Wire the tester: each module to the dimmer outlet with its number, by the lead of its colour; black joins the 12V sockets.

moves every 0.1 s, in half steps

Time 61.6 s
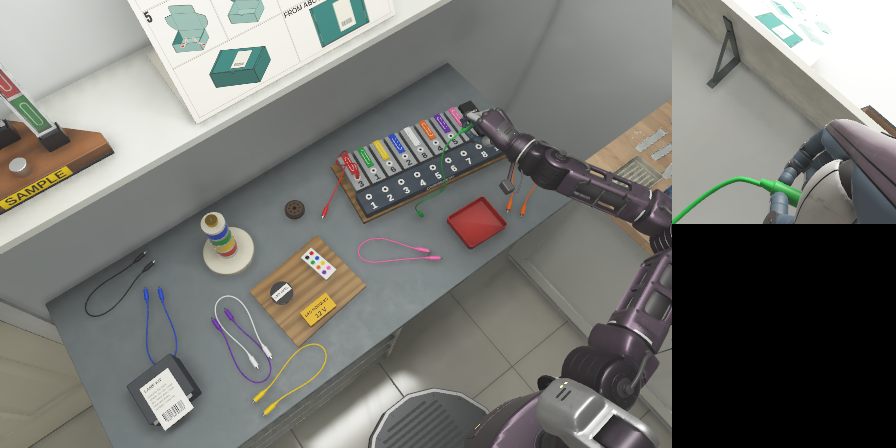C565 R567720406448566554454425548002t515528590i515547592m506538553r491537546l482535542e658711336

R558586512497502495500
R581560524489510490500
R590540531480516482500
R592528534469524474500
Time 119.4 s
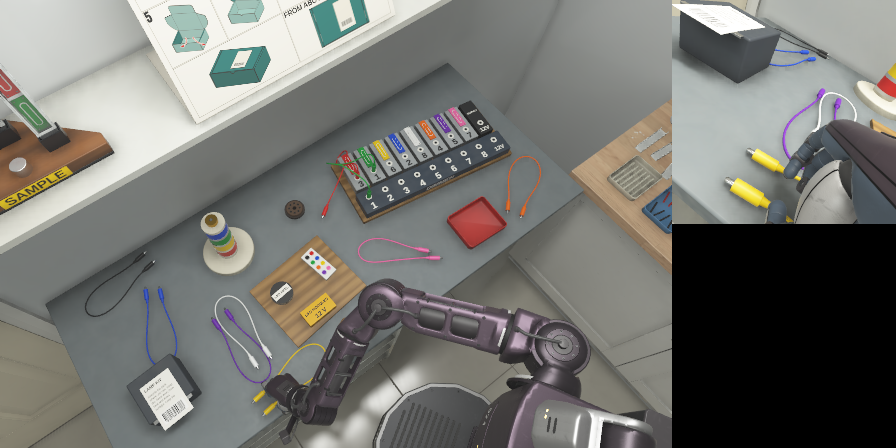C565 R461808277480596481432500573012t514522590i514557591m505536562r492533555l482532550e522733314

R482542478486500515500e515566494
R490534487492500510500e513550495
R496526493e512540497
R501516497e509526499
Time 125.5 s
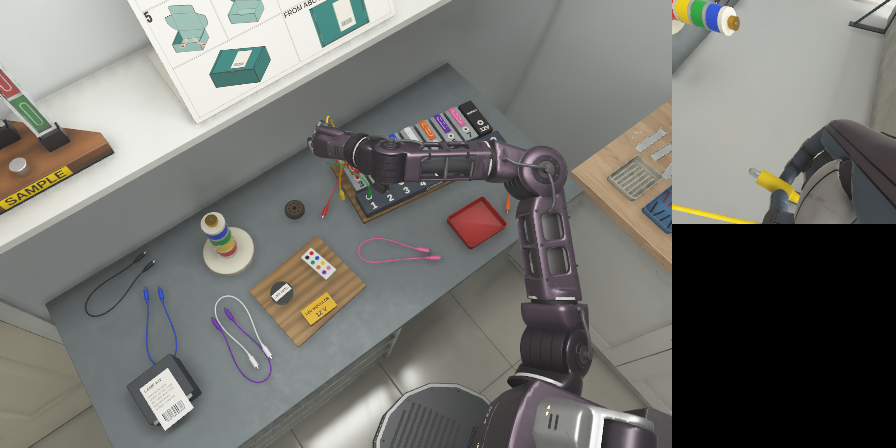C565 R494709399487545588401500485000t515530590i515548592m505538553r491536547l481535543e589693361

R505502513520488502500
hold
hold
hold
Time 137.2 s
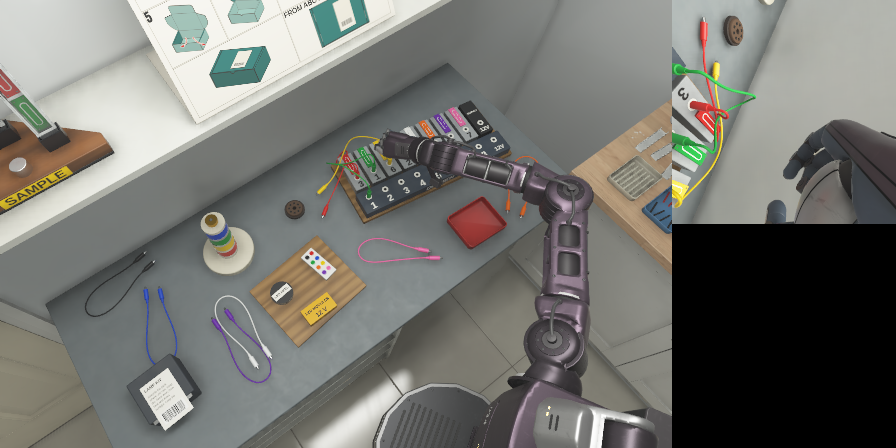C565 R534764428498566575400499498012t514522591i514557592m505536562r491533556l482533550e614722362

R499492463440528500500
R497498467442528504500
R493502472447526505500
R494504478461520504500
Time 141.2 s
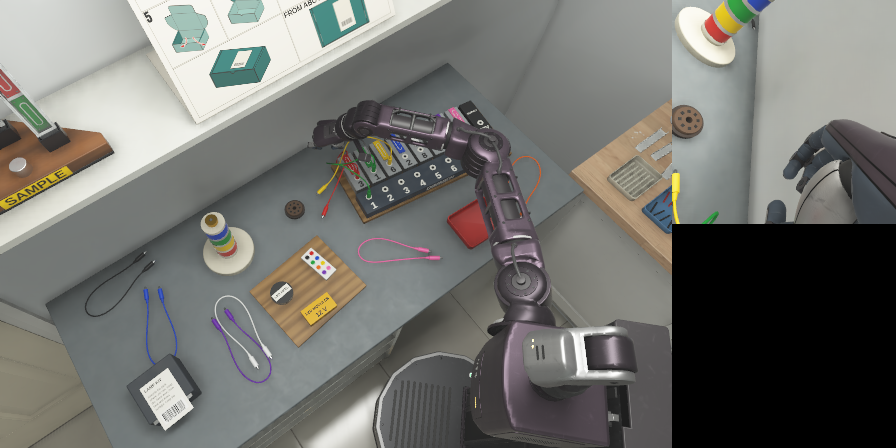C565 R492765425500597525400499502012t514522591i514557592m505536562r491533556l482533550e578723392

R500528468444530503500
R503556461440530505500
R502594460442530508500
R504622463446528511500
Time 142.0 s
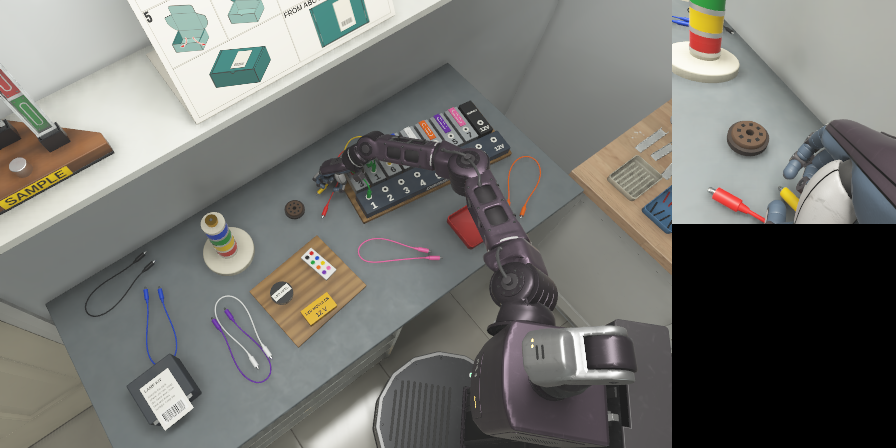C565 R492802414489593466406500533012t514522591i514557592m505536562r491533556l482533550e573737389

R501536495
R502514496498502501500
R501500497
hold
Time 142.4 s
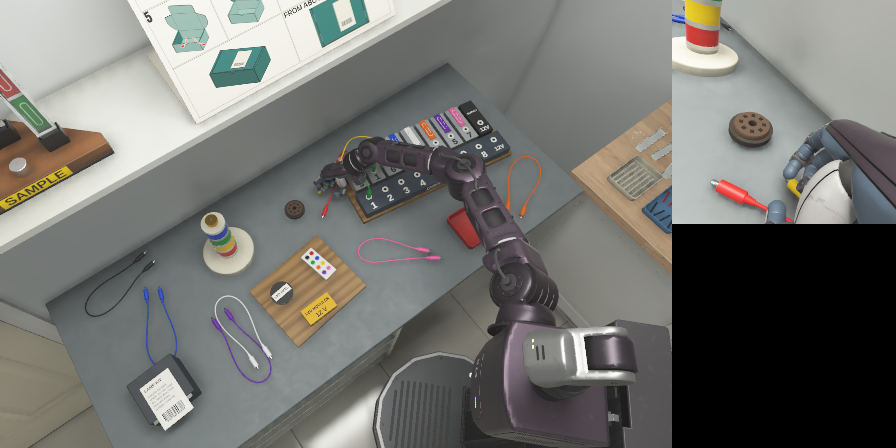C565 R493805414487593465406500534012t514522591i514557592m505536562r491533556l482533550e572741388

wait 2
R501496497
hold
R501496497
hold
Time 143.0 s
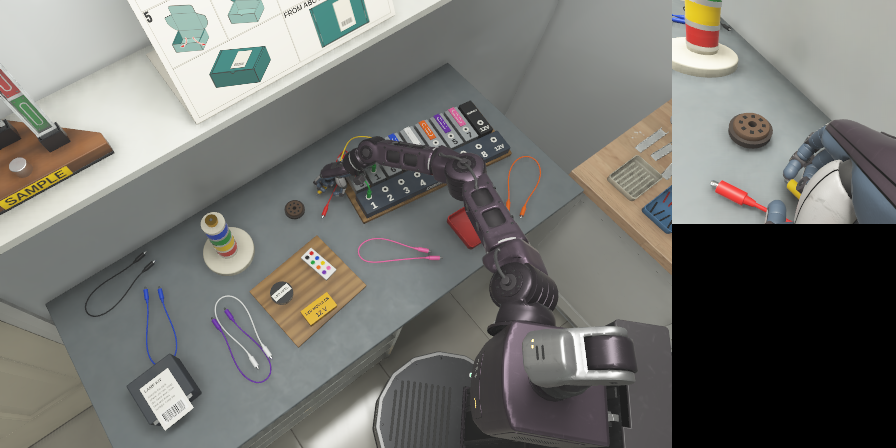C565 R493805414487593465406500534012t514522591i514557592m505536562r491533556l482533550e572740388

hold
R493512481500498500500
R487526466
R484544454500496500500
R486548460500496500500e484522488
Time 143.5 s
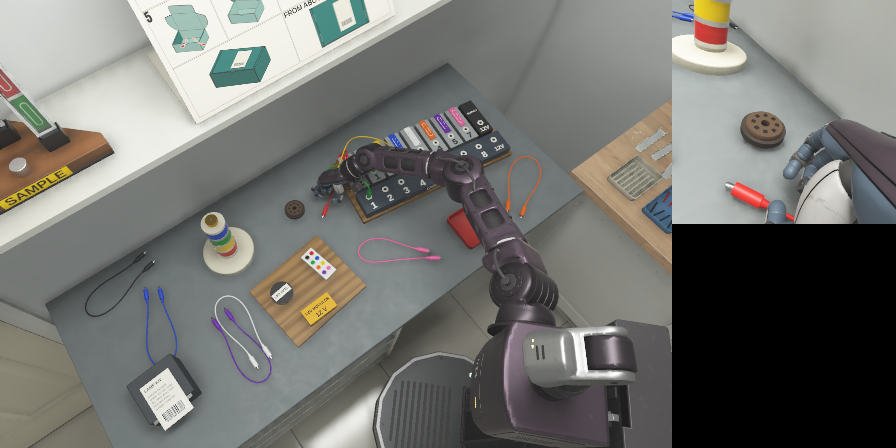C565 R491808410488593465406500533012t514522591i514557592m505536562r491533556l482533550e571742387

R492544470
R496532486
hold
R501506497
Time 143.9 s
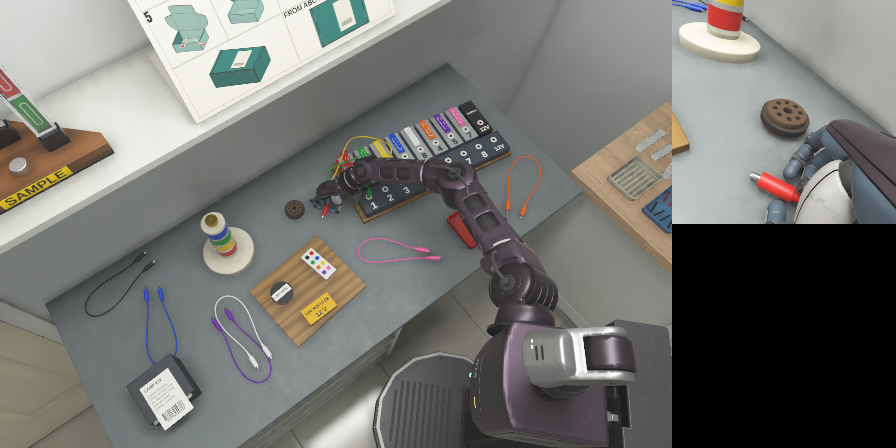C565 R490816406489593464405500532012t514522591i514557592m505536562r491533556l482533550e568746385

hold
Rt501505500i501495500
hold
Ri500495500
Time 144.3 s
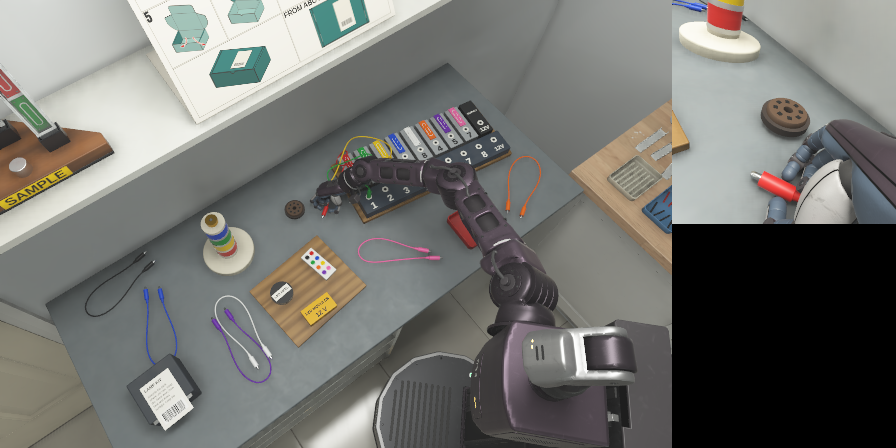C565 R489816406488593465405500532007t515526591i515553592m505536562r491533556l482533550e568746385

Rt500502500i500495500
Ri501495500
Rt500501500i501495500
Rt500499499i500498499
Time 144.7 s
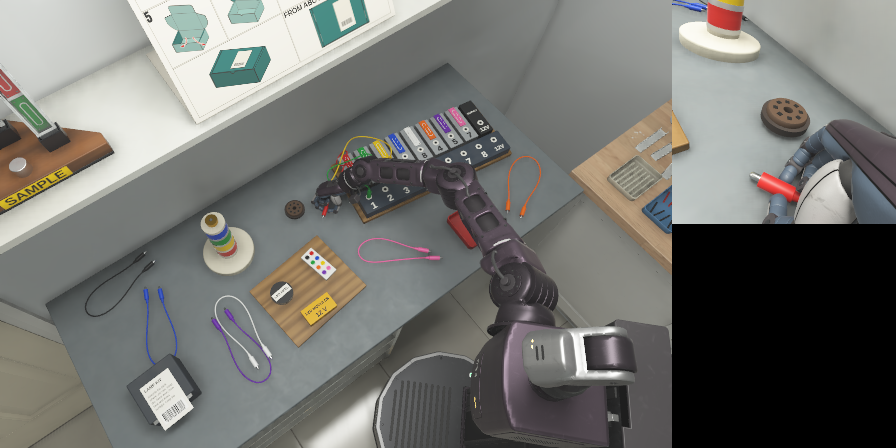C565 R489816406488593465405500532003t515527591i516549592m505536562r491533556l482533550e568746385

Rt500502498i500497497m500500499r500501498l501500499
Rt501505497i501495496m500500497r500500497l501500498
Rt501507497i502493496
Rm500500497r500500498l500500498
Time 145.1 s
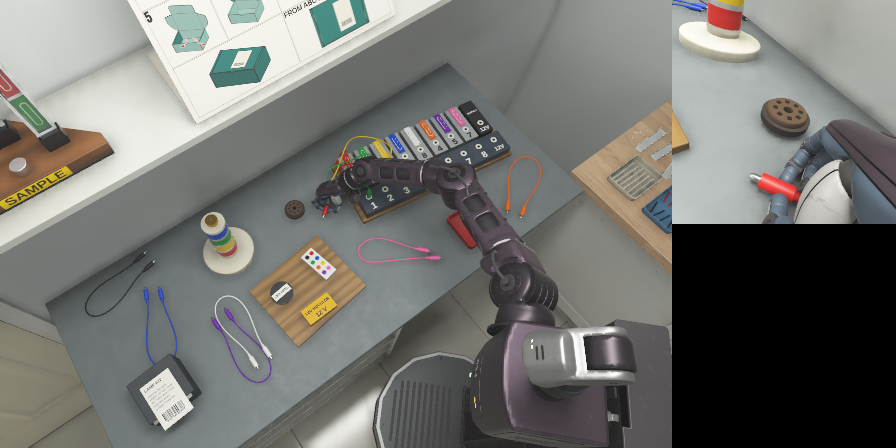C565 R489816406488593465405500532002t515527590i516547591m505536560r491534553l482533548e568746385

Ri501494498m500500497r500500498l500500498
Rr500500498
R501494497i500494497m500500497r500500498l500500498
R501488497t500507498i500493497r500500498
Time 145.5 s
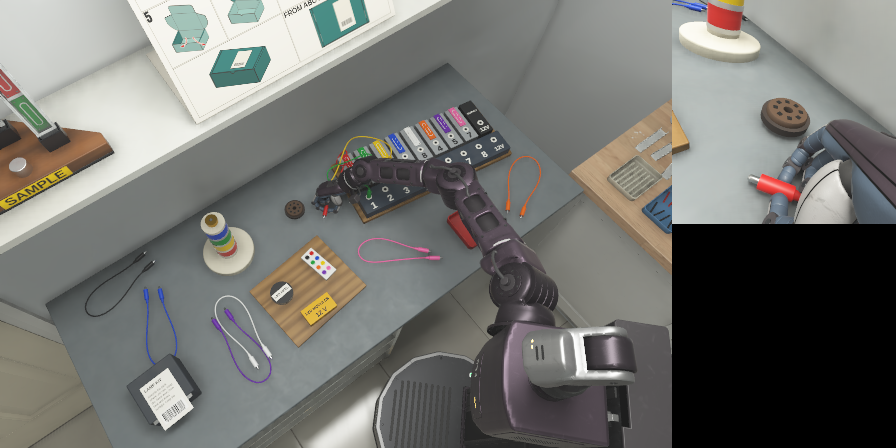C565 R489816406488593465405500532002t515527590i516547591m505536557r491533551l482533546e568746385

R501484497
R501482497m500500498r500501498l500501498
hold
hold
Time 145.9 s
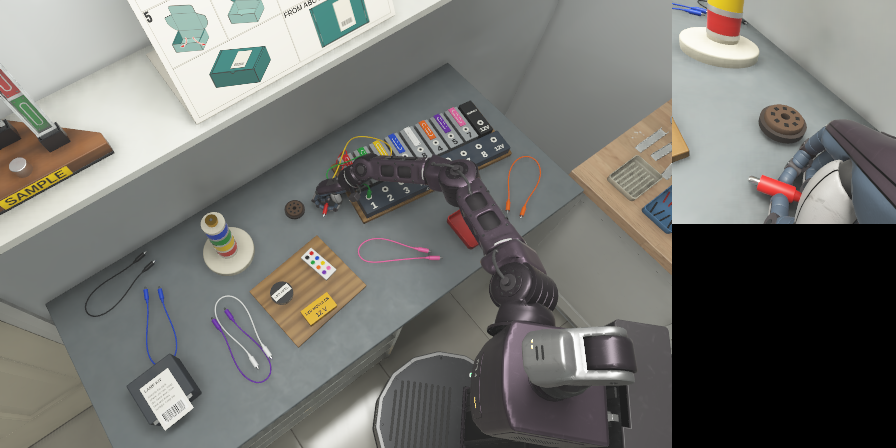C565 R489813406488593465405500532002t514527590i515547592m505537554r492534549l482534544e569744386

Rm500501499r500501499l500501499
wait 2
R501498497
R501496497t502509496i502491495r500501500
R501482497t503517491i504484489m500500501l501499501
R501462497t504524483i505478481
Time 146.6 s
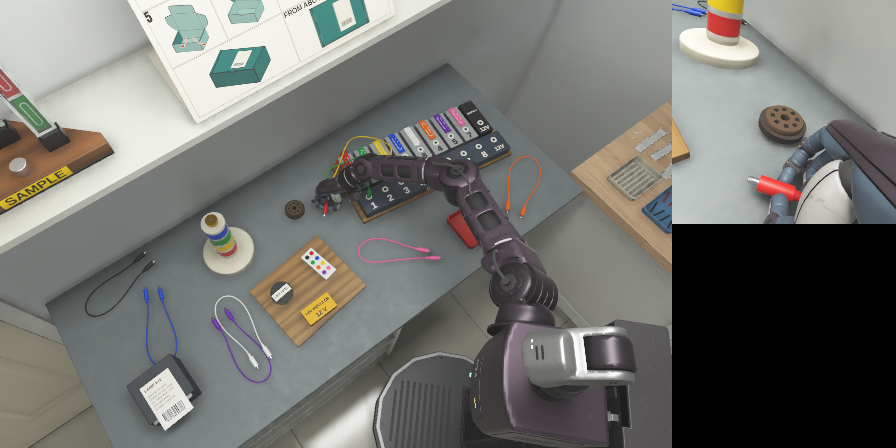C565 R489813406488593464405500532002t514528590i516546592m505537553r492536548l482535543e570744387

R501424497504498500500t504524483
R500392496506498499500t504525483i505478481m500500499r500500499l500501499
R499366494510496497500
R498358492513492495500
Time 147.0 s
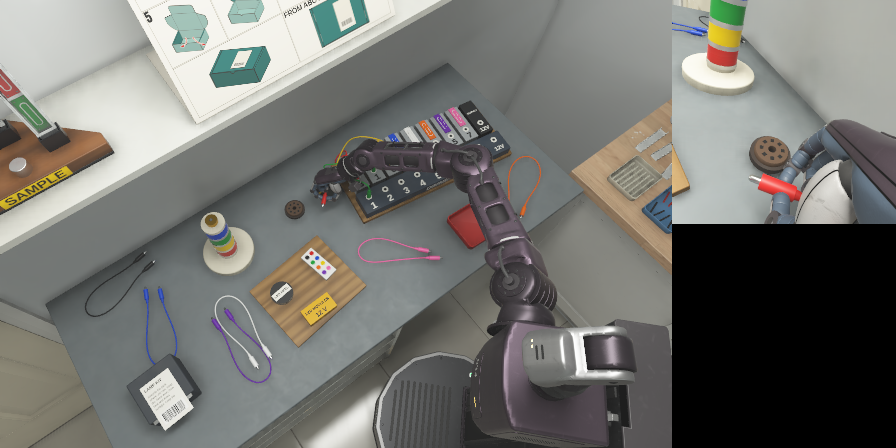C565 R489795406490594468405500530000t514529590i516546591m505537553r492536547l482535543e575733390

R497352490524486493500
R495358487533482492500
R494370485542478492500
R493388483548476491500
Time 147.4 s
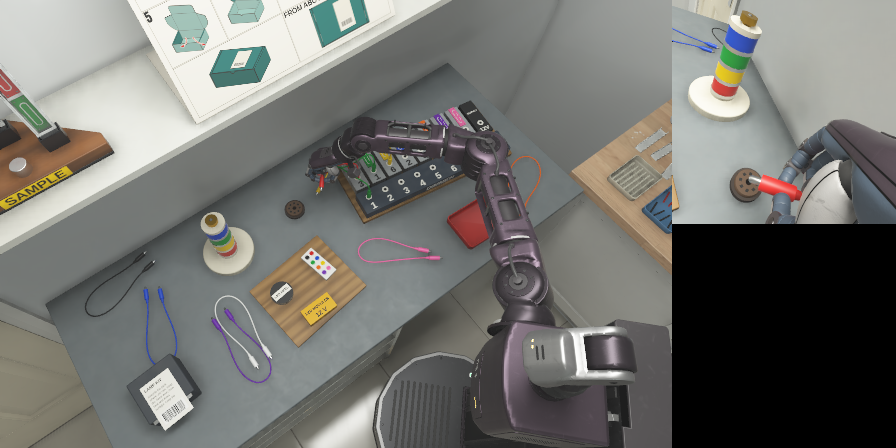C565 R489769404496599486402499520000t513529590i516546591m505537553r492536547l482535543e578725392

R492412482553474492500
R493436481554472494500
R493462481554472497500
R496478481550474499500
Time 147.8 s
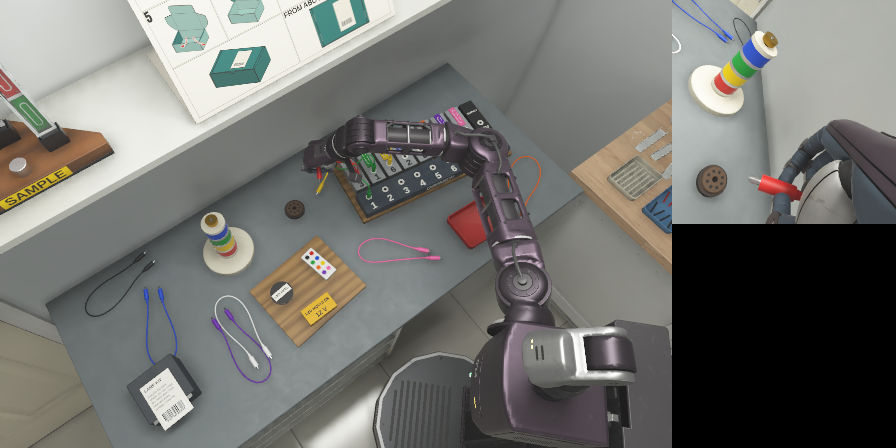C565 R488756403500599516400500505000t513529590i516546591m505537553r492536547l482535543e576722392

R495492484539482500500e504492502
R498498489525488499500
R499500494512494500500
hold
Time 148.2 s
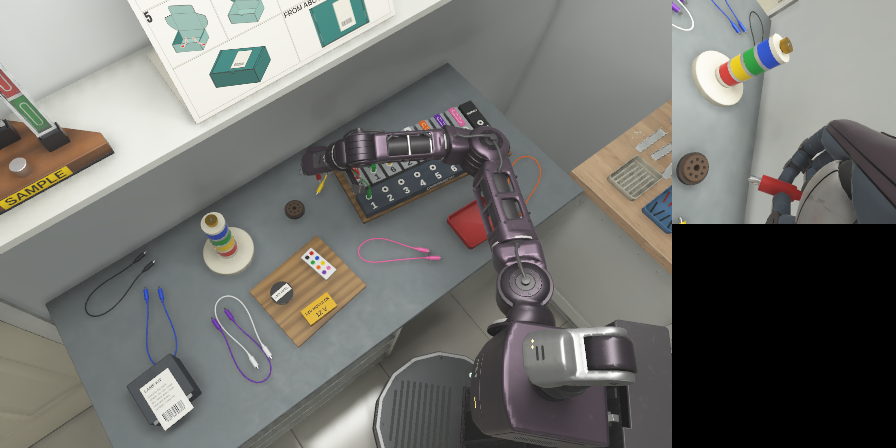C565 R487754402498592539400500493000t513529590i516546591m505537553r492536547l482535543e577721392

hold
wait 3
R501500497
R501502497
hold
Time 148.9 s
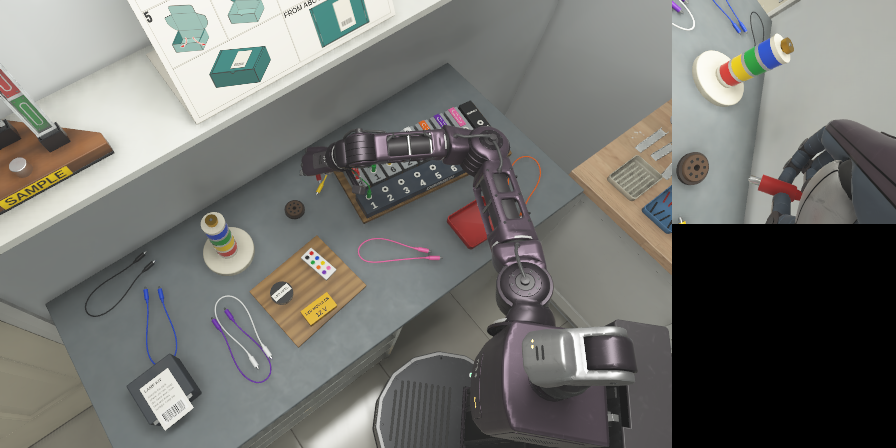C565 R487755402497592539400500493000t513529590i516546591m505537553r492536547l482535543e577721392

hold
hold
B499500499
B495498490
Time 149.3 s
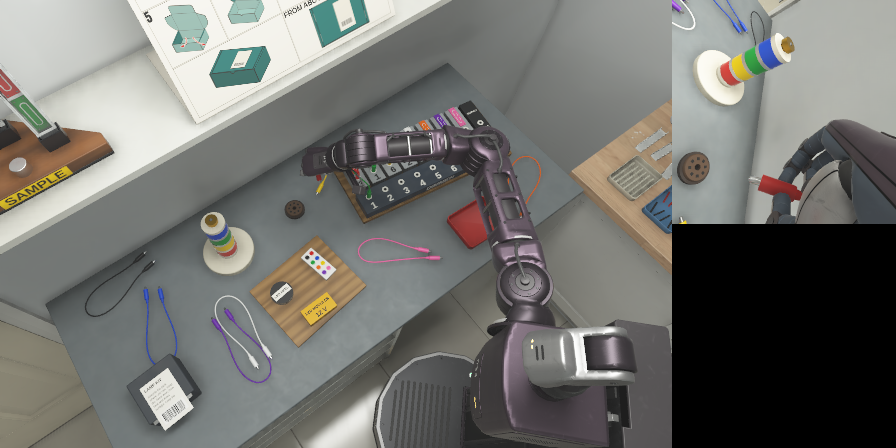C565 R487755402498592539400500494000t513529590i516546591m505537553r492536547l482535543e577721392

B486495473
R506498499 B476491454
R514496501501500502500 B468489440
B466488435
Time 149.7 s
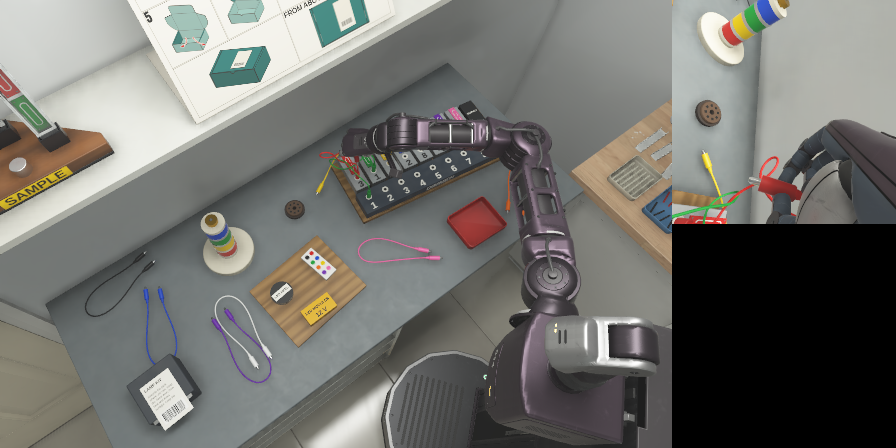C565 R516755417503592539400500507000t513529590i516546591m505537553r492536547l482535543e600721394

B467488438
Rt507524483 B474490450
B482493466
B493498485
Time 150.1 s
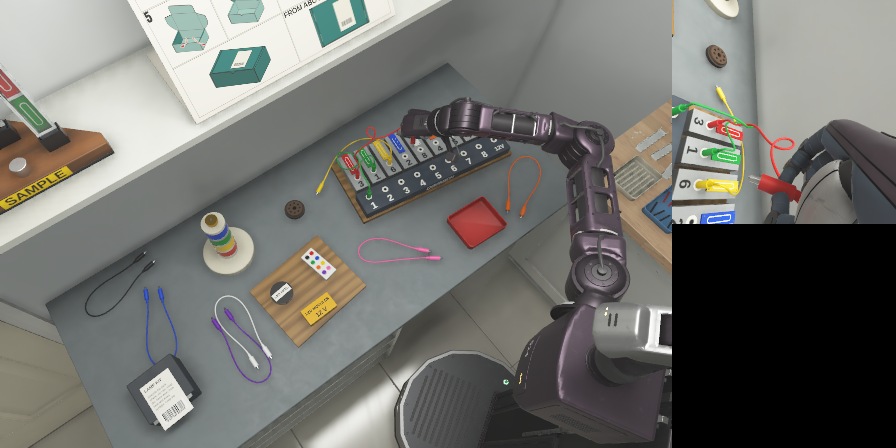C565 R547755427507592539402499520000t515529590i516546591m505537553r492536547l482535543e629721394

hold
hold
hold
hold
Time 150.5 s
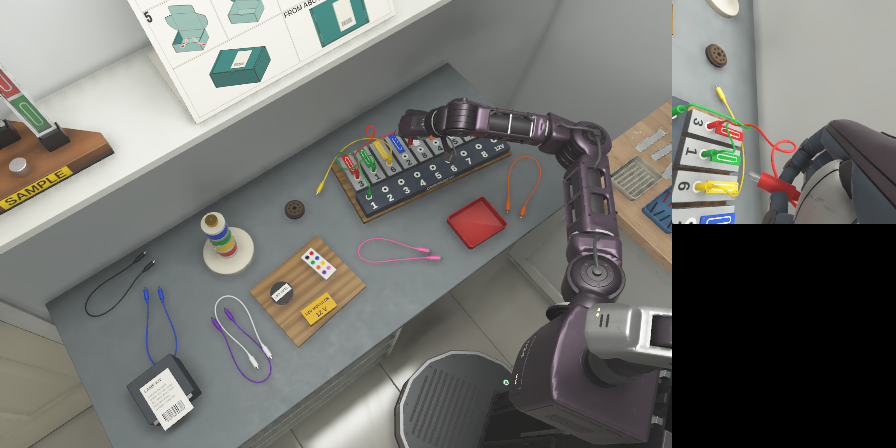C565 R545755427508592538402500519000t516529590i516546591m505537553r492536547l482535543e630721394

hold
hold
hold
hold
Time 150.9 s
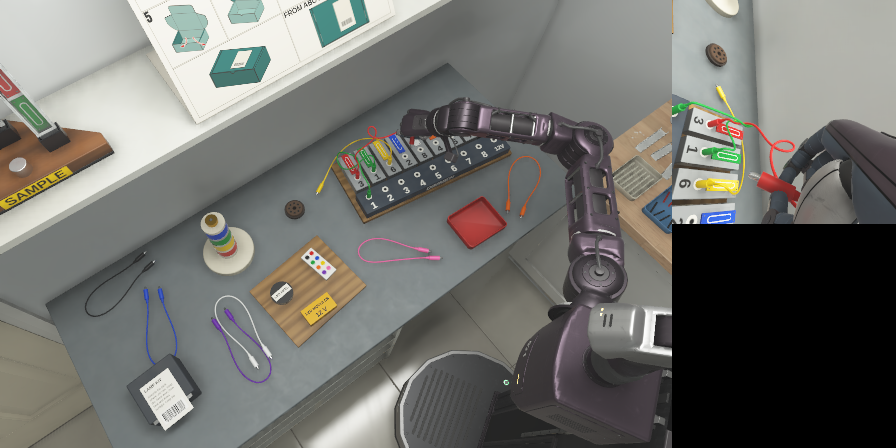C565 R546755427508592538402500520000t516529590i516546591m505537553r492536547l482535543e630721394

R498498497506496499500
R500496496515492498500
R499496491530486496500
R497500488541480495500
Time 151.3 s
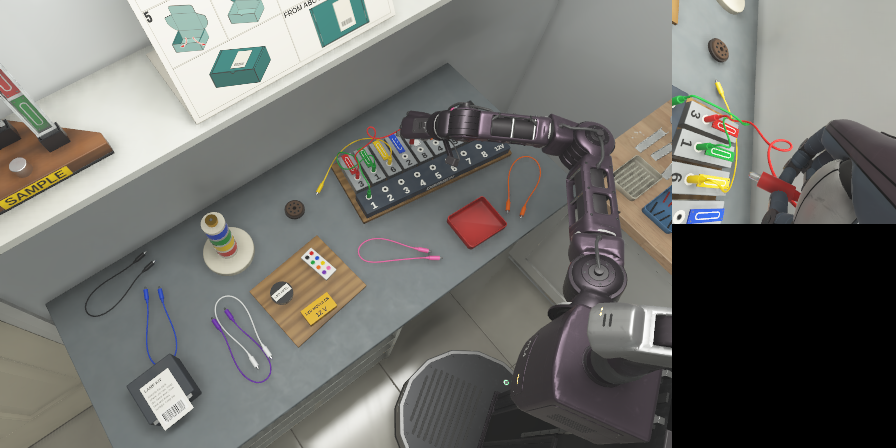C565 R545755427506586550401500514000t516529590i516546591m505537553r492536547l482535543e631721394

R493510483551476496500
R490522483555472496500
R490542483557472499500
R491562484557472502500
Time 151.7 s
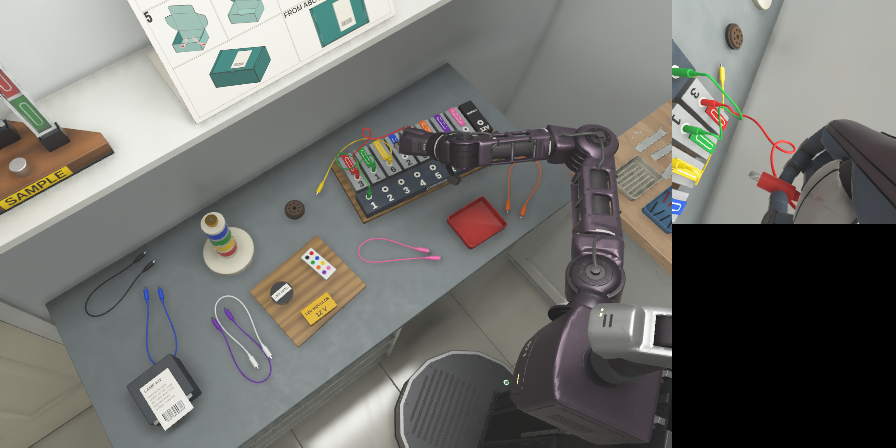C565 R544758426499567574400500498000t516529590i516546591m505537553r492536547l482535543e634723393

R494590485553472504500
R495608487547474505500
R498618489535480505500
R498614492523488503500
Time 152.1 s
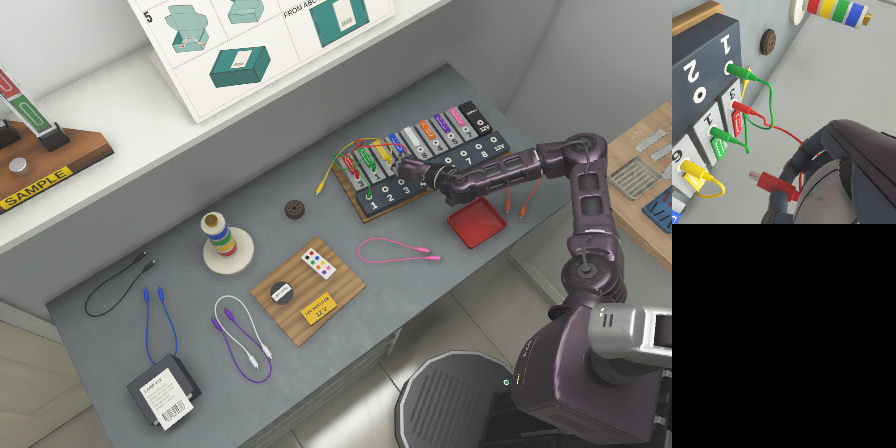C565 R542779424483541590402500482000t516529590i516546591m505537553r492536547l482535543e633729393

R500600496
R498582497
R499552498501500502500
R499532498
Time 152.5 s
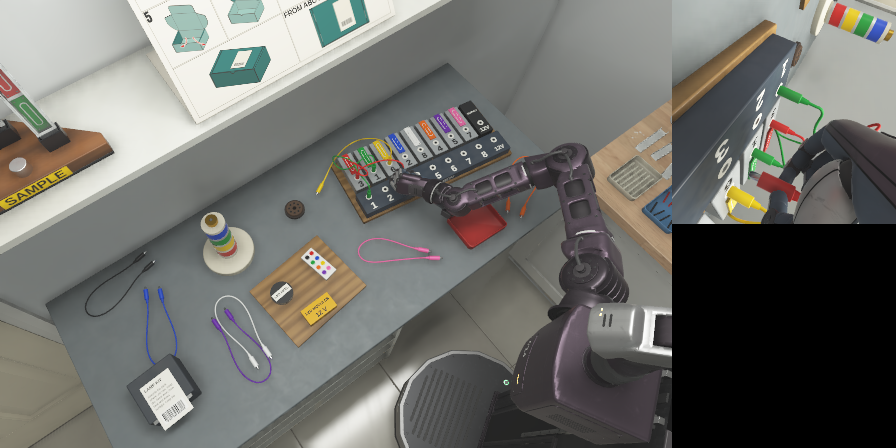C565 R542793424482538591402500480000t516529590i516546591m505537553r492536547l482535543e629738392

hold
hold
hold
hold
